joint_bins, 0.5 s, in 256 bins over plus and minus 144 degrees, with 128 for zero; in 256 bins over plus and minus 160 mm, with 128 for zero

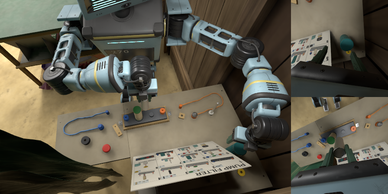R joints 122 0 -80 92 97 -100 -89, 407 78 247, 1 0 -100, -3 100 0, 34. L joints 123 51 -98 62 -85 91 -8, 598 467 181, 0 1 -100, 32 95 1, 73. Torso joints 421. Base. Camera 751 115 889, -48 -4 -87, 1 100 -6

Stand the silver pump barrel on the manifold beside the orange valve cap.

121 126 121 129 121 135 129 58 123 127 128 122 128 123 125 168 128 128 128 128
